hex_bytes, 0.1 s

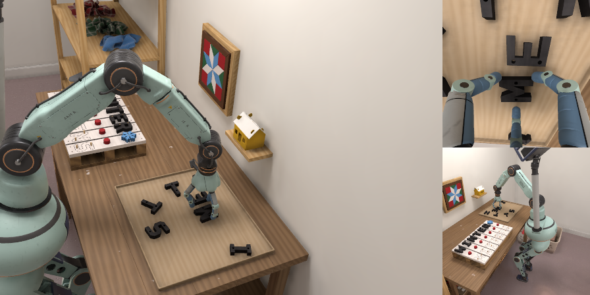R 38 1040 1108, -1 100 0, 100 1 6, 75, tips 0 -37 147, 33 19 147, -53 31 147. Base. Camera 1077, 6 58 81, 100 -9 0

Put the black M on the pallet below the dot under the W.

8037FF838800800800781800800800800800800800800800800800800
